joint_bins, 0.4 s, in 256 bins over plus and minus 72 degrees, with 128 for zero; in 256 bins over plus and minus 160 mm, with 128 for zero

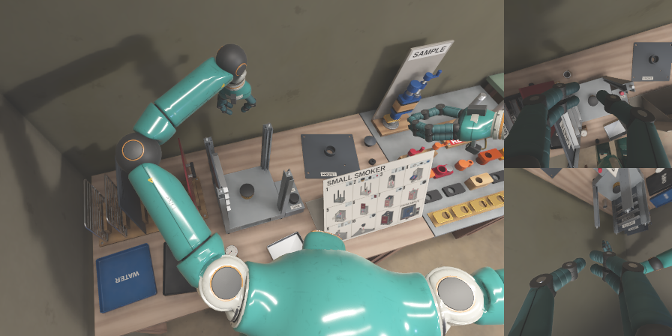R joints 103 106 -59 116 142 -52 -114, 419 -202 552, 44 75 -49, -87 50 -1, 6, tips 0 -12 145, 12 11 146, -12 11 147. L joints 114 69 -78 87 -80 92 -46, 550 252 413, 24 1 -97, 1 -100 0, 24, tips 0 21 145, 12 -20 146, -12 -20 146. Torso joints 471. Base. Camera -69 170 1109, 51 3 -86, 6 -100 1

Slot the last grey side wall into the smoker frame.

128 128 128 128 128 128 128 11 128 128 128 128 128 128 128 128 128 124 139 129 136 130 128 129 49 128 128 128 128 128 128 128 128 128 128 128 128 128
